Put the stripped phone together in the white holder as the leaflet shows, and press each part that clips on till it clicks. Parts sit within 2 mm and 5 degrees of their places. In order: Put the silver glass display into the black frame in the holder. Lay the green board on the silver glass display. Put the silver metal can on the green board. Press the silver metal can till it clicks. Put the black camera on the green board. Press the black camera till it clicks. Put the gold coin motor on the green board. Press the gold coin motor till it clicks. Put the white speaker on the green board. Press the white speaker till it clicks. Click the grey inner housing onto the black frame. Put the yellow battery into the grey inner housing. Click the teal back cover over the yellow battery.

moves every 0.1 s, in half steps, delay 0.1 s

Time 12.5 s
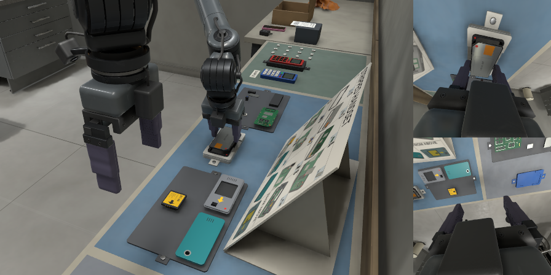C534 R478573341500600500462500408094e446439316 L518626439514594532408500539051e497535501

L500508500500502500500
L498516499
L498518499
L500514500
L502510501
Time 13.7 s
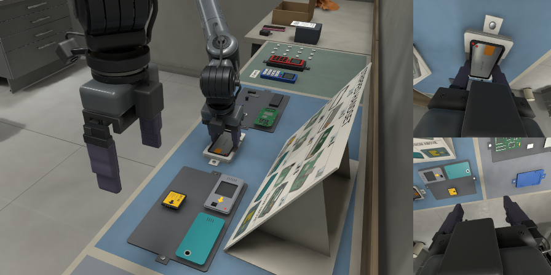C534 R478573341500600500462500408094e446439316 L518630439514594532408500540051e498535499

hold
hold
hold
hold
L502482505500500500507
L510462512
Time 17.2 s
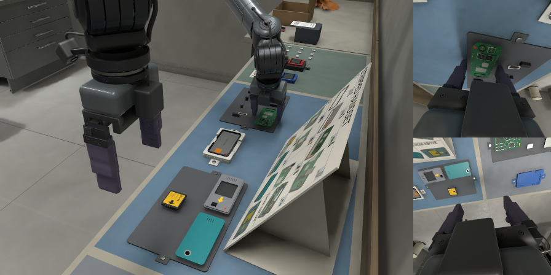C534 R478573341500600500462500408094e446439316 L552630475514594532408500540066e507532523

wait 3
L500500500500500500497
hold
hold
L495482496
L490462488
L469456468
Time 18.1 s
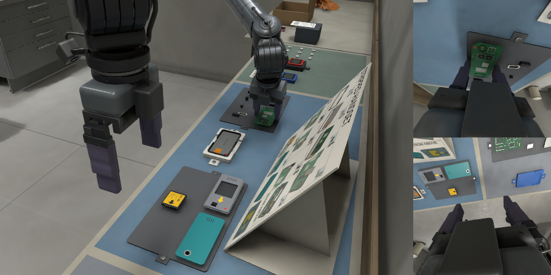C534 R478573341500600500462500408094e446439316 L552629474514594531408500540051e506533524

L448460445
L432472429
L429484425500500500500
L428496423
L428502423
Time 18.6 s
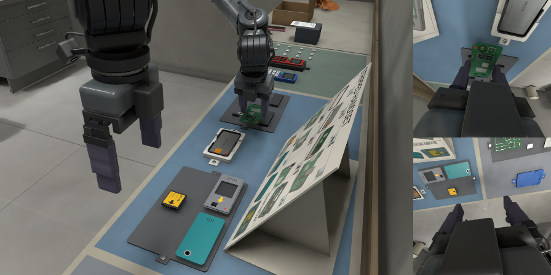C534 R478573341500600500462500408094e446439316 L537620460514594531408500540051e499535519

L429510425
L434518431
L453524449
L471526468
L488516487
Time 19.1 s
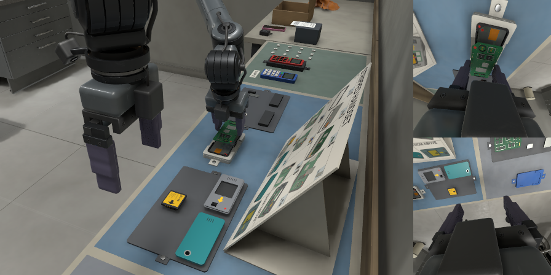C534 R478573341500600500462500408094e446439316 L520623441514594532408500540051e497536504

L495506496
hold
hold
L500508500
L499516502
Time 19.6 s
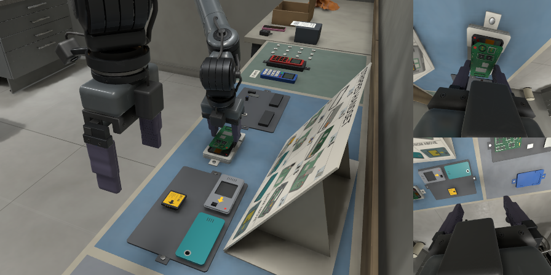C534 R478573341500600500462500408094e446439316 L518626439514594531408500540051e497536501

L500516500
L500514500
L501510498
L502508501
L500504500
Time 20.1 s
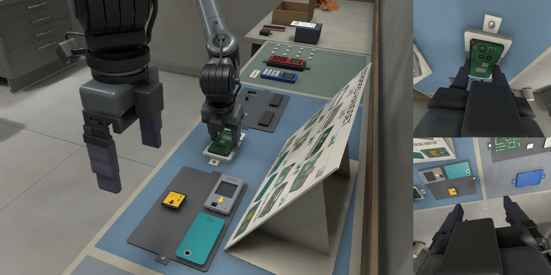C534 R478573341500600500462500408094e446439316 L518630439514594531408500540051e498535500

hold
hold
L500500500
hold
hold
hold
L500500500500500500509
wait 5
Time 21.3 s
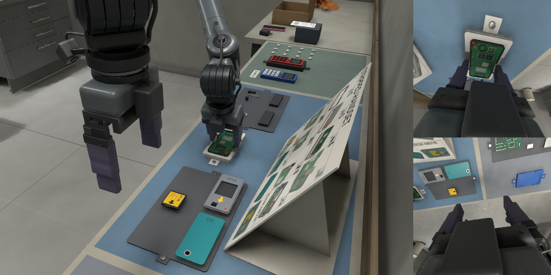C534 R478573341500600500462500408094e446439316 L518630439514594531408500540060e498535499

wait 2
L502484505500500500484
L506470517497500501500
L516468544495500502500
L525472571492500504500
L532478586490502505500
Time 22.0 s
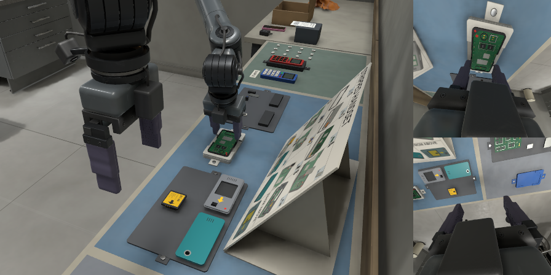C534 R478573341500600500462500408094e446439316 L520625444513595529408500540044e496536507

L535486590489502507500
L535492591490500505500
L535496591490500505500
L535500591490502505500
L535502591490502505500
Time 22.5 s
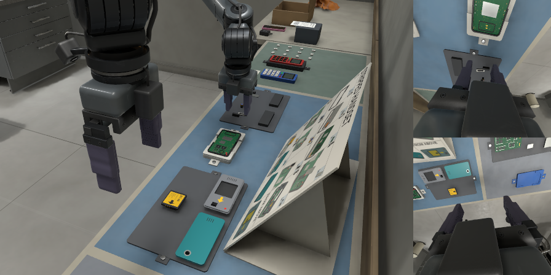C534 R478573341500600500462500408094e446439316 L529621468508598519409500541044e490535532

L533504591488500504500
L533506591488500504500
L535508591490502505500
L535510590490502505500
L532516586490500505500
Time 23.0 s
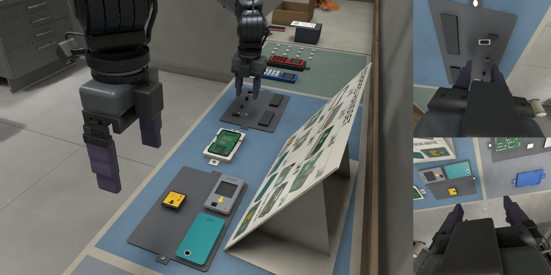C534 R478573341500600500462500408094e446439316 L538622493504600509409500542044e485531547

L531520579490500505500
L523522559492502504500
L516522538495500502500
L506514517
hold
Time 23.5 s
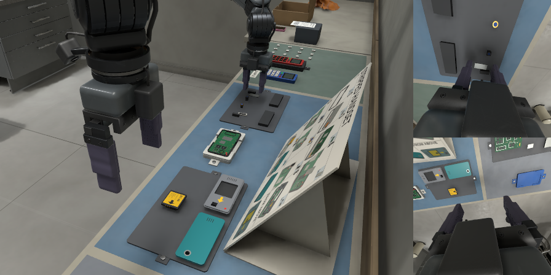C534 R478573341500600500462500408094e446439316 L545627511500600501410500543044e489526555

L500500500500500500500
hold
L500502500
L501510498
L501520498500502500500
L501522498
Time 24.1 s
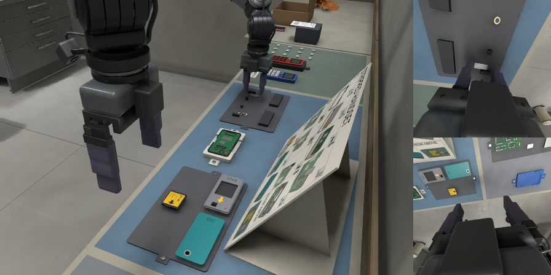C534 R478573341500600500462500408094e446439316 L546630512500600500410500543044e489526554

L500518500
L500512500
L500508500
hold
L500502500
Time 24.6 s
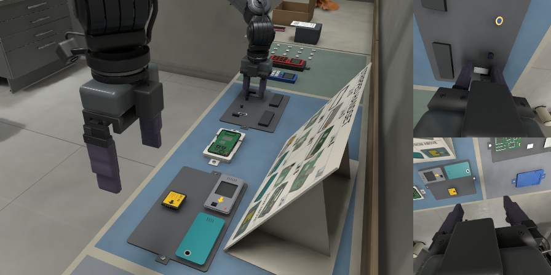C534 R478573341500600500462500408094e446439316 L546633512500600500410500543044e490527553

L500500500500500500487
L500500500
hold
hold
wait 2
L500500500500500500497
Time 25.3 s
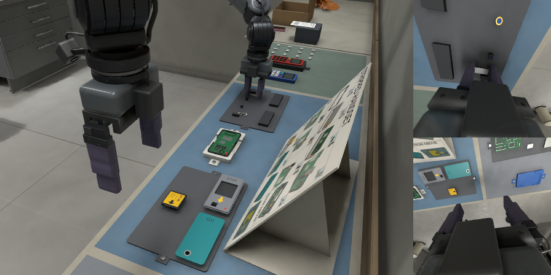C534 R478573341500600500462500408094e446439316 L546633512500600500410500543034e490527553

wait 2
L499480496
L494458487
L482454457e477508492
L470462425
L463472403500498500500
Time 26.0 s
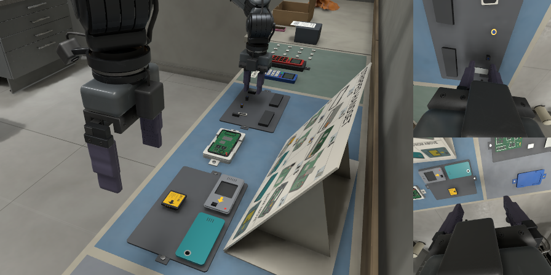C534 R478573341500600500462500408094e446439316 L543625505500600500410500543034e488527553

L462480401
L460486398
L459490396500498500500
L459494396
L459496396
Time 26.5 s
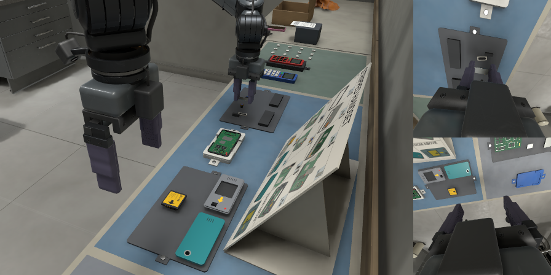C534 R478573341500600500462500408094e446439316 L532621478500600500409500542034e484533541

L461498396
L460500398500498500500
L460504398
L460506398
L462510401
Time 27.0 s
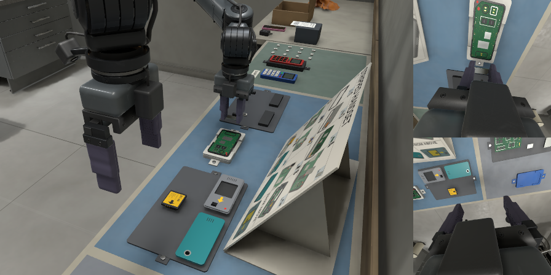C534 R478573341500600500462500408094e446439316 L521621449500600501409500541034e486537526

L463514408497498501500
L471518428
L481520453
L493512478
L498504495
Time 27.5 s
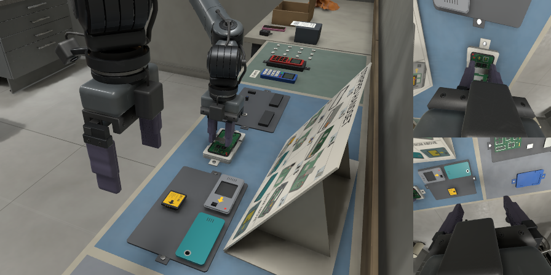C534 R478573341500600500462500408094e446439316 L514626430500600500408500540034e490537510

hold
hold
L500508500
L499516502
L500518500
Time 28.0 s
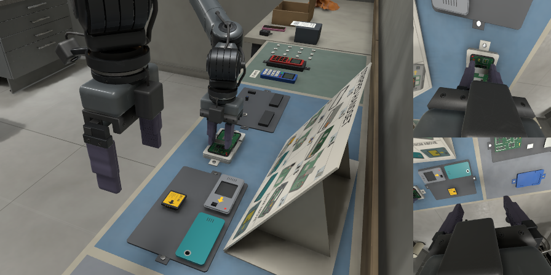C534 R478573341500600500462500408094e446439316 L513627430500600500408500540034e491537509

L500514500
L500510500
L498508499
hold
hold
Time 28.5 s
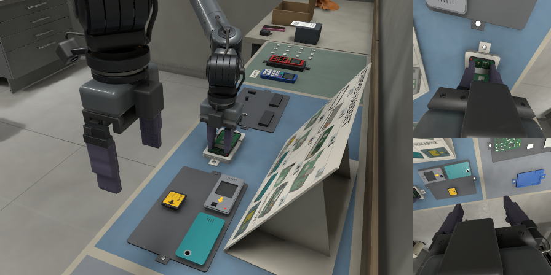C534 R478573341500600500462500408094e446439316 L513630430500600500408500540034e492537508

hold
L500502500500500500510
L500502500500500500505
hold
hold
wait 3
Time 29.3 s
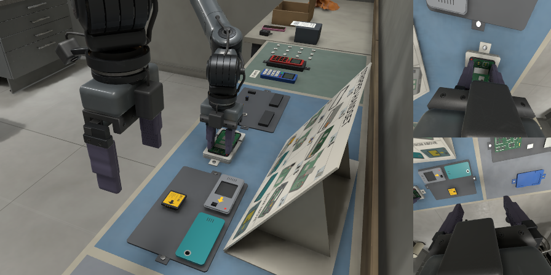C534 R478573341500600500462500408094e446439316 L513630430500600500408500540039e492537508

hold
L503496510
L505490517500500500468
L505492515
hold
hold
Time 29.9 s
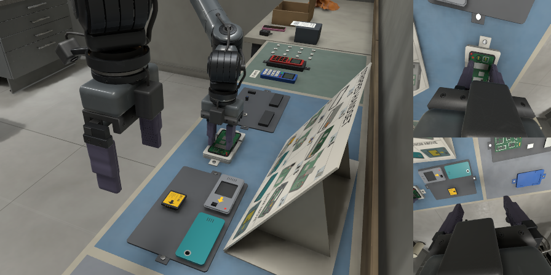C534 R478573341500600500462500408094e446439316 L514629432500600500408500540037e492537510

hold
hold
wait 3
L500502500
L500506500
L500510500
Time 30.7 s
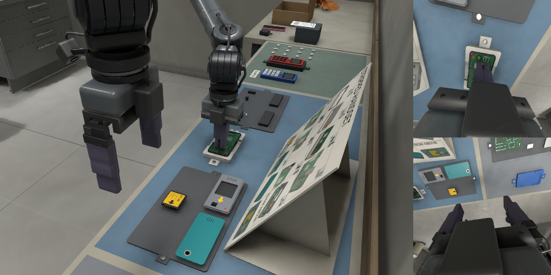C534 R478573341500600500462500408094e446439316 L514629432500600500408500540003e492537510

L500510500
L499512502
L497516501
L497520503
L496524505
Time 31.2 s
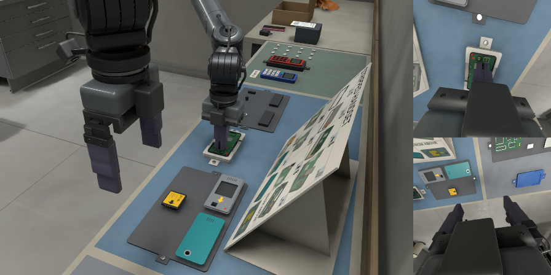C534 R478573341500600500462500408094e446439316 L515630432500600500408500540003e492537510

hold
L496524505
hold
hold
L496502505
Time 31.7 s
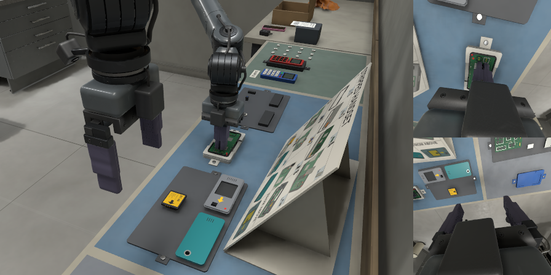C534 R478573341500600500462500408094e447440316 L515630432500600500408500540003e492537509

L500480513500500500517
L512462543
L526456573
L533466597
L535478602
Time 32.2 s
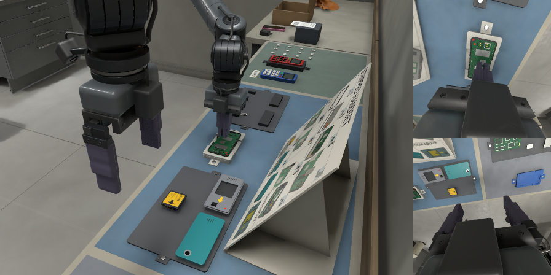C534 R478573341500600500462500408094e446439316 L517623441500600500408500540003e489538519

L536488607502498501500
L538494607
L536498605e478488556
L536500605
L536504605
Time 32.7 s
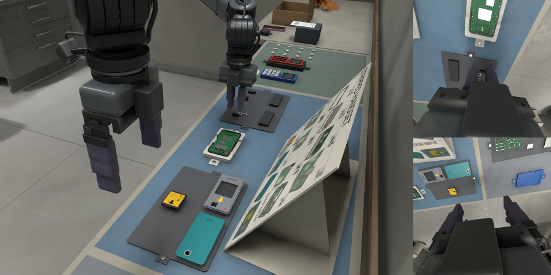C534 R478573341500600500462500408094e446439316 L527620469500600500408500539020e482535536

L537506603
L535512602500498500500
L532518595
L526522573
L517522547
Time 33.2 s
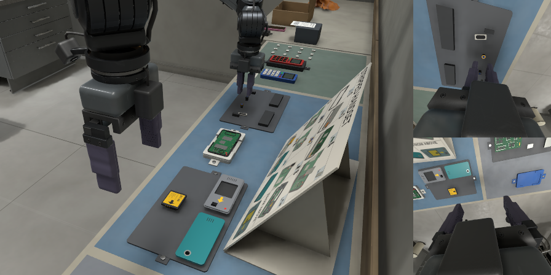C534 R478573341500600500462500408094e446439316 L537622497500600500408500538020e482530550

L509514522
L502506505
hold
hold
L500510500
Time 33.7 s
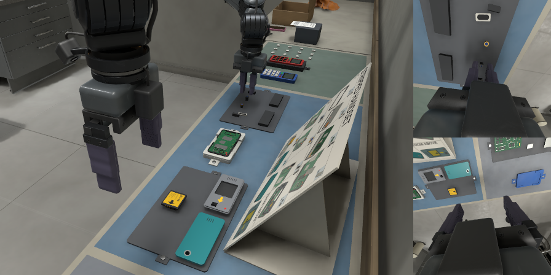C534 R478573341500600500462500408094e446439316 L539626503500600500408500538020e484528553

L500520500
L500522500
L500518500
L500514500
L500510500
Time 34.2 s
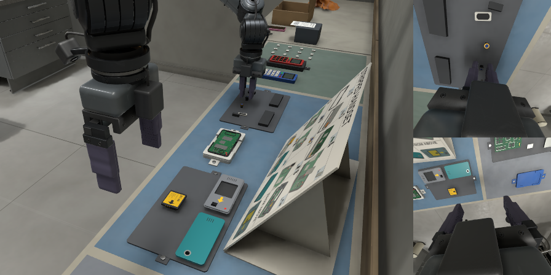C534 R478573341500600500462500408094e446439316 L539630503500600500408500538020e485528552

L500504500
hold
L500500500500500500488
L500500500
hold
hold
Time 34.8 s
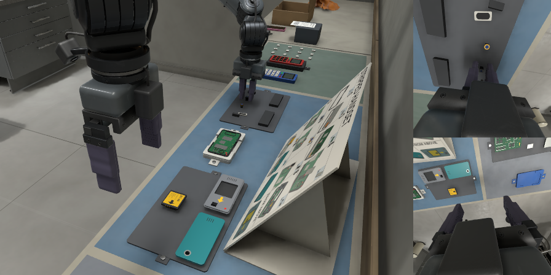C534 R478573341500600500462500408094e446439316 L539631503500600500408500538020e486529551

hold
hold
hold
L500500500500500500497
hold
hold
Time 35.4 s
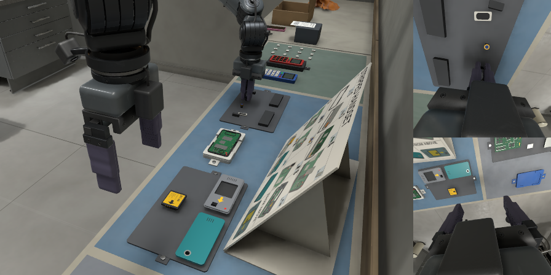C534 R478573341500600500462500408094e446439316 L539631503500600500408500538009e486529552

L498482495
L495464485
L485460460e480508486
L474466431500502500500e477516468
L465474410
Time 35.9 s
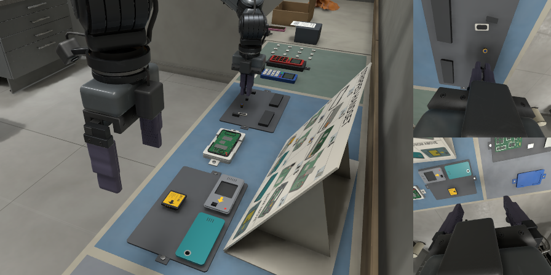C534 R478573341500600500462500408094e446439316 L537624497500600500408500538009e483529551

L465482404
L465488404
L465492402
L463496403
L463498403
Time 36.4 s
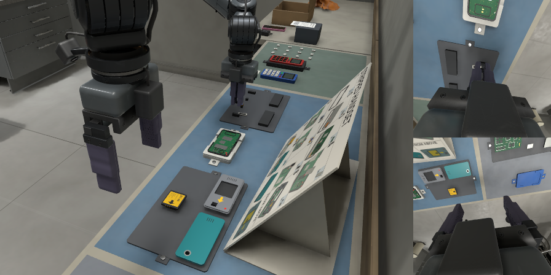C534 R478573341500600500462500408094e447439316 L528620474500600500408500539009e481534539

L465500404
L465502402
L465504404
L463508403500502500500
L465512409
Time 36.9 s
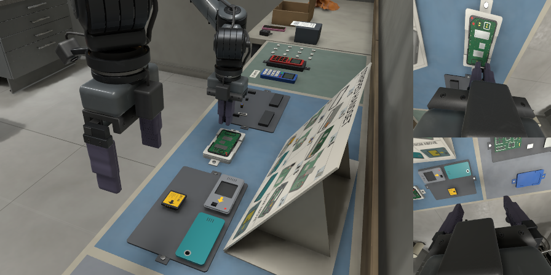C534 R478573341500600500462500408094e447439316 L517621445500600500408500539009e485537524

L469516414
L476520436
L483520458
L492512482
L498504495
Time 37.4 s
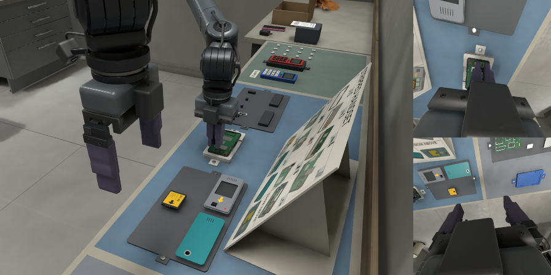C534 R478573341500600500462500408094e447439316 L510625427500600501408500540009e490537507

hold
hold
L502508501
L502516501
L500516500
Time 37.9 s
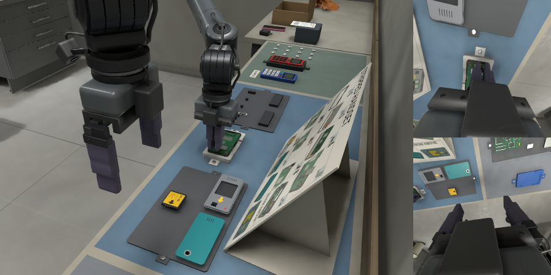C534 R478573341500600500462500408094e447439316 L510627427500600500408500540009e490537507

L500514500
L500512500
L500508500
L498504499
hold
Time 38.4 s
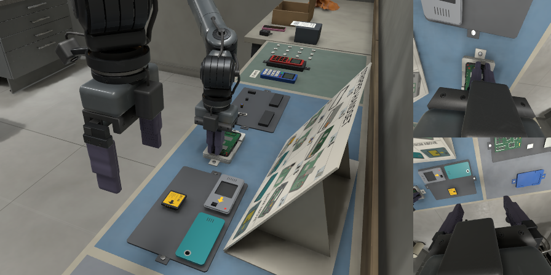C534 R478573341500600500462500408094e447439316 L510630427500600500408500540009e491537505

hold
L500502500500500500506
hold
hold
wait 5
L500492500
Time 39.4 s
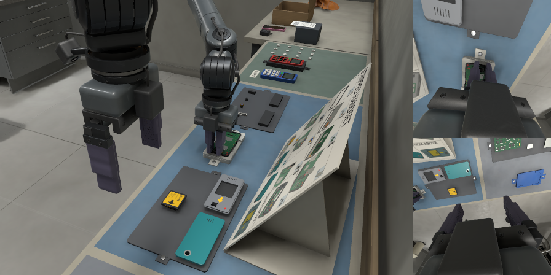C534 R478573341500600500462500408094e447439316 L510630427500600500408500540015e492537505

L500486500500500500492
L500490500
hold
hold
hold
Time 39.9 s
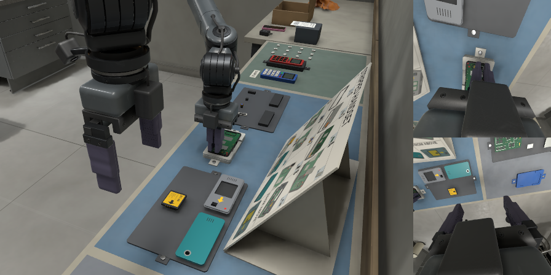C534 R478573341500600500462500408094e446439316 L510628427500600500408500540008e491537506

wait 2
L500502500
L500506500
L500508500
L499508502
L499510502
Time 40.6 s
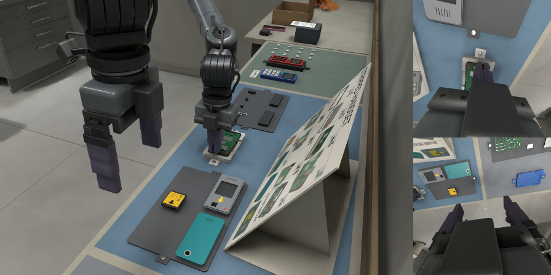C534 R478573341500600500462500408094e446439316 L510629427500600500408500540004e491537506

L499514502
L499516502
L499518504
hold
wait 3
L498500506
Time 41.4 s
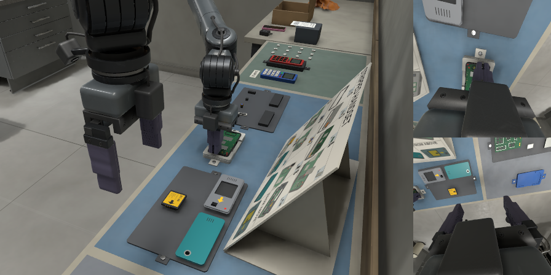C534 R478573341500600500462500408094e447439316 L510629427501600501408500540004e491537505

L500480511497500501516
L512462536497492501500
L525458565500484500500
L531468584500480500500
L535478591500478500500
